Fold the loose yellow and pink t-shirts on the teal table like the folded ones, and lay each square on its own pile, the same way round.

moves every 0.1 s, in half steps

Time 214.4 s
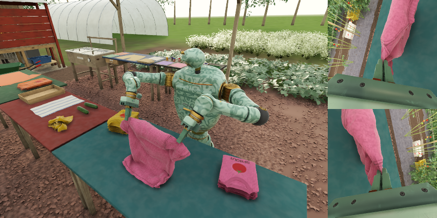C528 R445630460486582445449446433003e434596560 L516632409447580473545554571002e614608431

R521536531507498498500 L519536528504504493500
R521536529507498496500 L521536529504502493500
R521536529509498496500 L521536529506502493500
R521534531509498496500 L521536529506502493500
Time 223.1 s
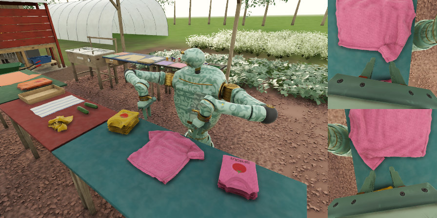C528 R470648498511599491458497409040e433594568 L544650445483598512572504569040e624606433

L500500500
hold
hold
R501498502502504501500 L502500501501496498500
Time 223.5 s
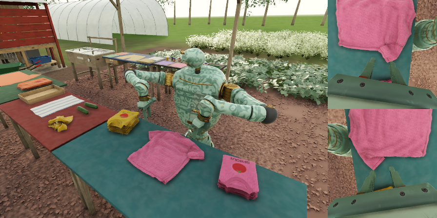C528 R470648498511599491458497409040e433594569 L544650445483598512572504569040e624606433

R501498504502510501495 L504500501501490496495
R501500504504518501500 L506500502501482496500
R502500507504524501495 L505500504500476494495
R502500509504530501500 L507502504500472492500
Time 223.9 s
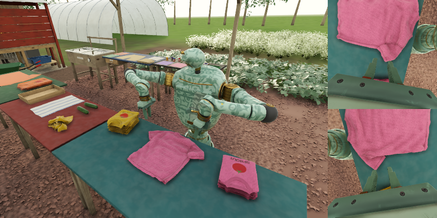C528 R470648499509599493445499417030e433592568 L544650446485598510561501579030e624605433

R499502510506534502495 L507502504503468490495
R501504511506534502500 L508504502503466490500
R501506511506534502495 L508506502500466492495
R501508511506534502500 L509508505498466491500
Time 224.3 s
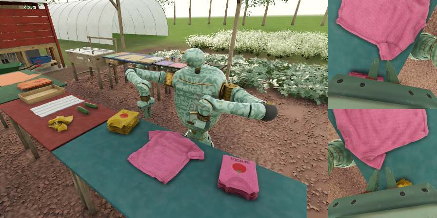C528 R470650501507600495425502434020e434590569 L546651446489599507539498592020e624603433

R501510511506534502495 L509510505500466492495
R502512509505534504500 L508512502500466492500
R502514509503534503495 L508514502500466492495
R501516511503534503500 L507518504498466493500
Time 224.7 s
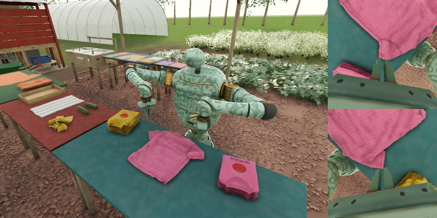C528 R470653503504600497410502456009e434589568 L548655446494600505513496599010e623601433

R501520511503534503500 L507520504498466493500
R501526511503534503500 L508526502498466493500
R501534511503534503491 L508534502498466493490
R501548511503532503500e501504488 L507550504498468493500
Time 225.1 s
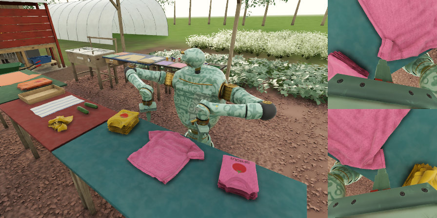C528 R471660506501600499402501480000e434589567 L549661447498600501487498599000e621601433

R501562511503530503500e498516485 L508564502497472495500e495514496
R502574507502520501500e495534482 L504576501499480498500e495536496
R501582504500508500500 L502580501
R499576502 L500576500500498500500
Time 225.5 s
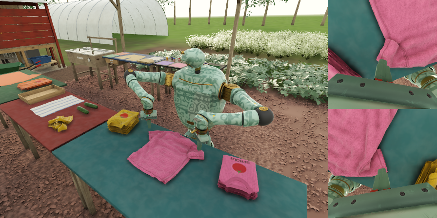C528 R470676507500600500400500493000e434595564 L550678447500600500476500597000e620608432

R501566502 L500564500
R501550502 L499548502
R500534500 L502534501
R500516500 L502516501
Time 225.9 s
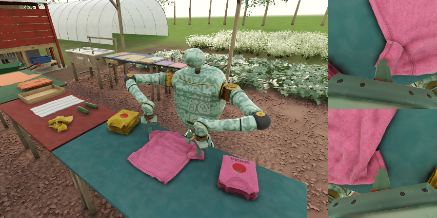C528 R470686506500600500400500493000e433602561 L550688447500600500476500597000e619615432

hold
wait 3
R502498501
R502496501 L500498500
hold
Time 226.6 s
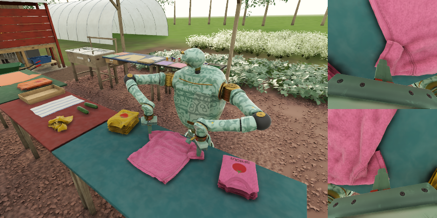C528 R471686507500600500400500492000e433602561 L550688447500600500476500597000e619615432

R500498500
hold
hold
R500502500 L499500502
R500506500 L499506502
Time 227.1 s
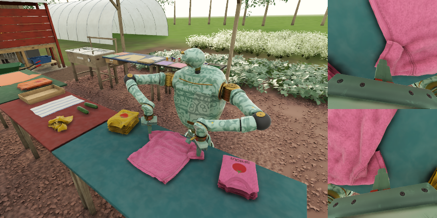C528 R470686506500600500400500492000e433602561 L550688447500600500476500597000e619615432

R501510502 L500510500
R501510502 L502510501
R500510500 L502508501
R500512500 L500508500
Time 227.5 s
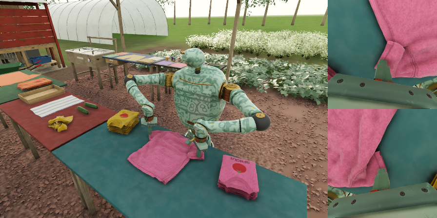C528 R470689506500600500400500492000e433604561 L550691447500600500476500597000e618617432

R499512502 L500510500
R499508502 L499510502
R500506500 L499508502
R500508500 L500506500
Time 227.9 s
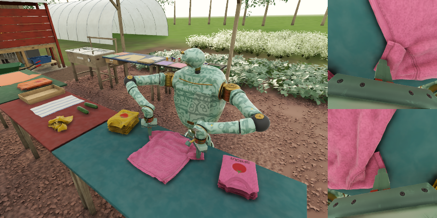C528 R470691506500600500400500493000e433605560 L550693447500600500476500597000e618618432

R502508501 L500506500
R501508502 L499508502
R499508502 L501508502
R500506500 L502506501
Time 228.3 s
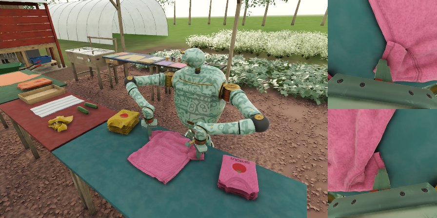C528 R470693507500600500400500493000e433607560 L550695447500600500476500597000e618619432

R500506500 L500506500
R500498500 L500498500
hold
R500500500
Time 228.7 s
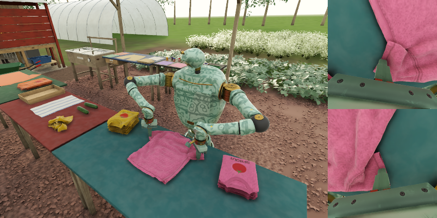C528 R470693506500600500400500492000e433607560 L550695447500600500476500597000e618619432

hold
hold
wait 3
L500502500
R500502500
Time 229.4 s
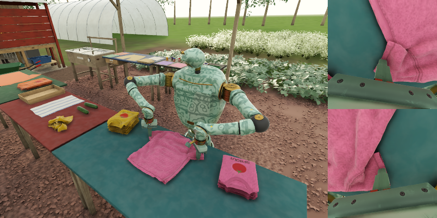C528 R470693506500600500400500493000e433607560 L550695447500600500476500597000e618619432

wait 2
L500502500
hold
R499500502
L502500501
R499500504 L504500499
R498502506 L507502498
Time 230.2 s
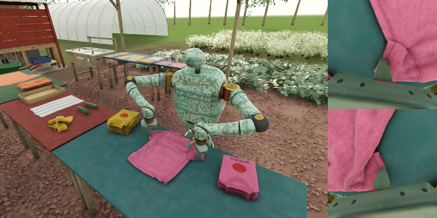C528 R470693507500600500400500493000e433607560 L550695447500600500476500597000e618619432

R496502507 L511502499
R495500509 L513500497
R495500511 L516500496
R492500512 L518502496
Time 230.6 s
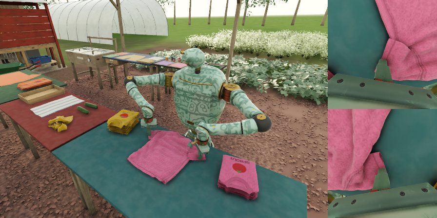C528 R469693509500600500400500492000e433607563 L553695446500600500476500597000e621619433

R492500514 L518502496
R492502514 L518500495
R492500512 L518502495
R494500513 L518502496
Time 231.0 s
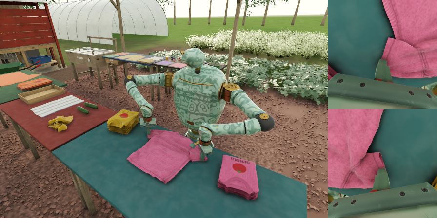C528 R467693511500600500400500493000e432607566 L557695445500600500476500597000e625619433

R494502513 L518500496
R495500511 L515502498500498500500
R496500507 L511502497
R496502505 L507500498
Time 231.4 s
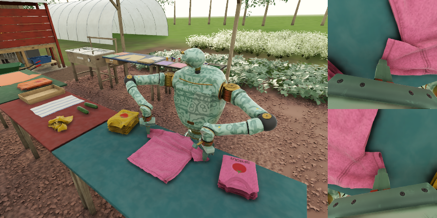C528 R466693513500600500400500493000e431607569 L560695445500600500475500597000e628619434

L504502499
hold
hold
R499488502 L502488501
R499474502 L502474501
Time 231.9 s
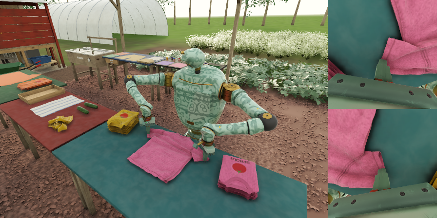C528 R466692514500600500400500492000e431607569 L560694444500600500475500597000e629618434

R500456500 L502456501
R499442496500502500500 L498444501
R496438476499508502500 L481438495498492501500
R493440457497516503500 L460440487495484503500
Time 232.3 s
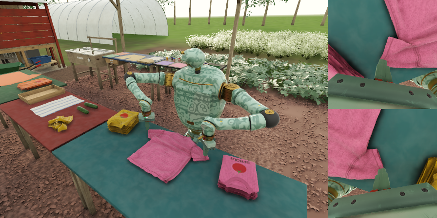C528 R466681512499600499400499495000e432600570 L558683444499600499473500596000e629613434

R491450442493524504500 L444452478495478505500
R489462433493526504500 L436464474492476506500
R490474429493526504500 L435474474492474506500
R488478428490526506500 L435480474494472509500
